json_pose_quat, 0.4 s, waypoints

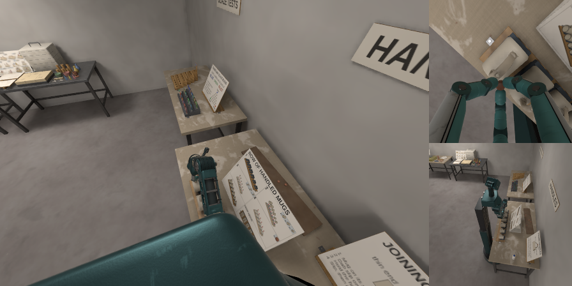R 120 491 180, 0 13 -99, 24 -96 -13, 10, tips 0 -13 152, 11 7 153, -12 7 152. Base. Head 70 48. Camera 57 74 893, 23 63 -74, 94 -34 0
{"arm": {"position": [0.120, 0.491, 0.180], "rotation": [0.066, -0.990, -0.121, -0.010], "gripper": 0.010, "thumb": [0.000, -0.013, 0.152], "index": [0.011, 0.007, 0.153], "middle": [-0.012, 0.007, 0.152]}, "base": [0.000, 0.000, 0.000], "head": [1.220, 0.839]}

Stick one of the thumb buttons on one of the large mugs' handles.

{"arm": {"position": [0.119, 0.503, 0.165], "rotation": [0.064, -0.991, -0.120, -0.004], "gripper": 0.000, "thumb": [0.000, -0.008, 0.150], "index": [0.003, 0.002, 0.148], "middle": [-0.005, 0.002, 0.148]}, "head": [1.219, 0.839]}
